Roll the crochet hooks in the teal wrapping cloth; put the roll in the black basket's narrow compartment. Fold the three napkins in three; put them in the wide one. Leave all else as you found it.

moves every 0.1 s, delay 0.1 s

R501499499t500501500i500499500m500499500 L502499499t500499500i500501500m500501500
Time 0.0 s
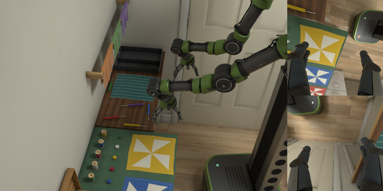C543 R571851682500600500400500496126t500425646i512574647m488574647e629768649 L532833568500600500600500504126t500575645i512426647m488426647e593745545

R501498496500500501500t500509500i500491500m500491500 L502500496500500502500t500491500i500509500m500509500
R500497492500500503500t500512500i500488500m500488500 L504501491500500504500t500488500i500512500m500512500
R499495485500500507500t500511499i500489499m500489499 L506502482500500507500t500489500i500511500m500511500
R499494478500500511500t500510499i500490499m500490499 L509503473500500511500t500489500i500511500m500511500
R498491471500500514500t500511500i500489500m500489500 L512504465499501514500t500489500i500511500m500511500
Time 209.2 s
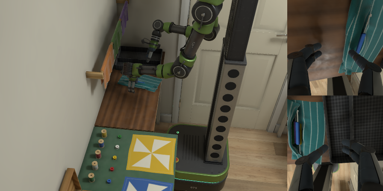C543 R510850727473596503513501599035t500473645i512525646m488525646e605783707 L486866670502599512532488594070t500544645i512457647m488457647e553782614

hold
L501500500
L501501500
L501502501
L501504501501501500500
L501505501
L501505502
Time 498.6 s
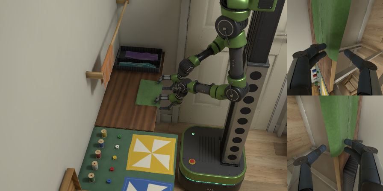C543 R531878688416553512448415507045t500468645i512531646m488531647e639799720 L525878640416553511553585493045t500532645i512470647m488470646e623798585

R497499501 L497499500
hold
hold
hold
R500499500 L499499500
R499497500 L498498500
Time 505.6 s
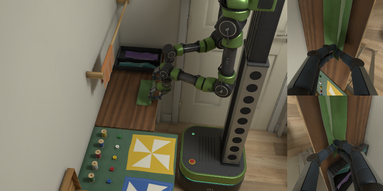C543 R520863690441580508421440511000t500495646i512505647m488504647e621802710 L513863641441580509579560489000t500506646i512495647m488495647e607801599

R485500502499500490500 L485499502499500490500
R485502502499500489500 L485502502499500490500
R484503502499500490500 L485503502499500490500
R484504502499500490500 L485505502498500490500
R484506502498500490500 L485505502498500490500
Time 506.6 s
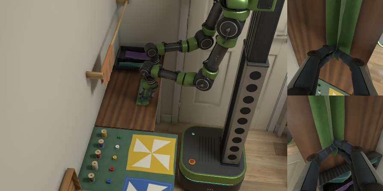C543 R507868692465594504407465512000t500496646i512505647m488504647e594798705 L500868643465594505593535487000t500505645i512495647m488495647e582798610

R494505501500500496500 L494505501499500496500
R497503501 L497503500
L499501500
hold
R501499500
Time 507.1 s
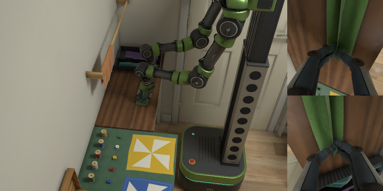C543 R505870692469595504406469512000t500496646i512505647m488504647e590797705 L498870643469595504594531486000t500505645i512495647m488495647e578797611

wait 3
R500499500m500489494 L500499500
R499499500t500506496i500496497m500496497 L499498500t500494496i500504497m500504497
R496498500t500491499i500509499m500509499 L496498501t500508499i500491499m500491499
R494498501t500481500i500516499m500516499 L494498501t500517500i500484499m500484499
R492498501t500480501i500518500m500518500 L492498501t500519501i500482500m500482500
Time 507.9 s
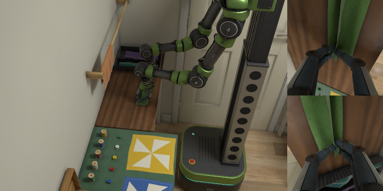C543 R504869692469595504406469512006t500488645i512511646m488511646e589796705 L497869644469595504594531486006t500512645i512489646m488489646e577797612

R491498501t500487501i500512501 L491498501t500513501i500488501m500488501
R489497502t500495500m500506500 L489497501t500505501
R488497502t500499500 L488497501t500501500
R487497502 L488497502
R488496501 L488497502
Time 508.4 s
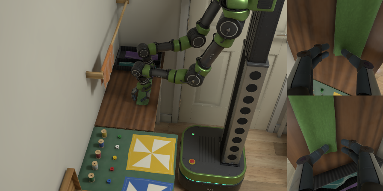C543 R499869693469595504406469512030t500476645i512523647m488523646e584794705 L492869644470595504594531486030t500524646i512477647m488477647e572795613

R488495501 L488494502
R488492501 L488491501
R490488502 L490488501
R492484501 L492484501
R495480501 L495480500
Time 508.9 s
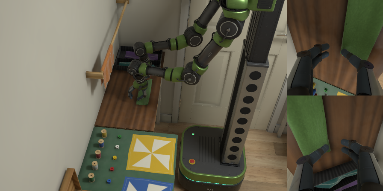C543 R494865693469595504406469512030t500476645i512523647m488523646e579792704 L487865645469595504594531486030t500524645i512477647m488477647e568793614

R498478500 L497478500
R500479500 L500479500
R501482500 L501482500
R502488500 L502488500
hold
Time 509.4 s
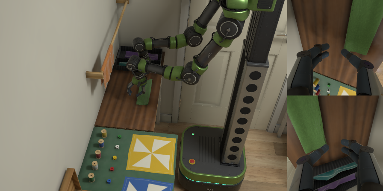C543 R493858694469595504406469512030t500476645i512523647m488523646e580792704 L487858645469595504594531486030t500524645i512477647m488477647e568793614

R501497500
hold
hold
R501499499499503499500t500492500i500509500m500508500 L501498497500500501500t500508500i500492500m500492500
R502499497498505499500t500483500i500517500m500517500 L502497495t500513500i500487500m500487500
R502498495498509498500t500476500i500524500m500524500 L502496491501500503500t500511500m500489500
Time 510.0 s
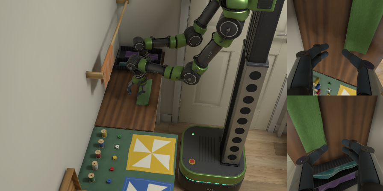C543 R493857693470595504406470515045t500468646i512531647m488530646e579792704 L487857644469595504594531486043t500531646i512471647m488471647e569794614

R503498494497512498500t500474500i500526500m500527500 L503494488501500504500
R503498492496515497500t500473500i500527500m500526500 L503493485501500505500
R503498491495517497500t500473499i500527499m500527499 L503492482501500505500
R503498490495518497500t500482500m500518500 L503492481501499505500
R503498490495519497500t500491499i500510499m500510499 L503492480501499505500
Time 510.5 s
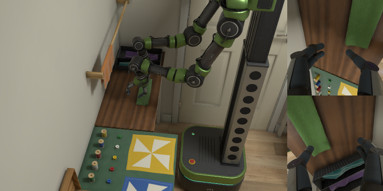C543 R494857690475597505410475535126t500427646i512571647m488571647e578792704 L487854638463593506592537487055t500537645i512464647m488465647e574796610

R503498490495519496500m500503500 L504492481500500505500
R504498491494519496500t500499500 L504491480500500505500
R504498491494519496500 L503491481500500506500
R504498491494519497500 L503491481501500506500
R504498490495519497500 L503492481501500506500
